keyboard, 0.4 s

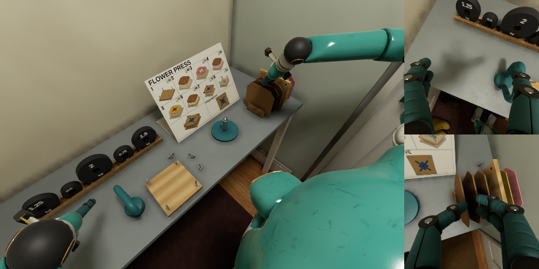R 241 477 660, -6 82 58, 81 -29 50, 13, tips 0 -15 145, 12 15 147, -12 15 147. L -367 482 105, -51 82 27, 48 1 88, 126, tips 0 75 145, 12 -74 147, -12 -74 147. Base. Camera 1483, -5 78 63, 100 7 0

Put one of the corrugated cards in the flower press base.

R> a4 f24 w3
